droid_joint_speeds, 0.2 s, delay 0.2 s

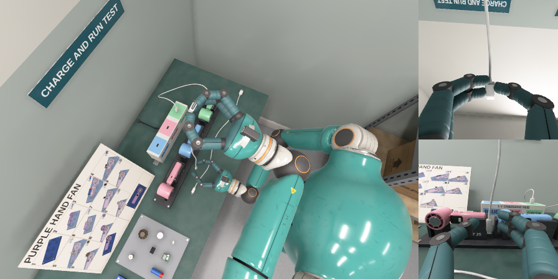R joints 52 18 -67 109 122 86 -16, 508 19 98, 100 0 6, 0 -100 9, 32, tips 0 -25 145, 12 24 146, -12 24 147. L joints 155 54 -85 118 30 -95 6, 500 20 636, 96 -1 29, 1 100 0, 8, tips 0 17 129, 12 -6 130, -12 -10 131. Torso joints 427. Base. Camera 381 189 1012, 15 -31 -94, -90 -44 1

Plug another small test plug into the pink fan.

[0.00, 0.00, 0.00, 0.00, 0.00, 0.00, 0.00, 0.85, 0.000, 0.009, -0.001, 0.000, -0.007, 0.000, 0.000, -0.008, 0.000, 0.00, 0.00, 0.00, 0.00, 0.00, 0.00, 0.00, 1.00, 0.000, 0.000, 0.000, 0.000, 0.000, 0.000, 0.000, 0.000, 0.000, 0.000, 0.000, 0.000, 0.00]
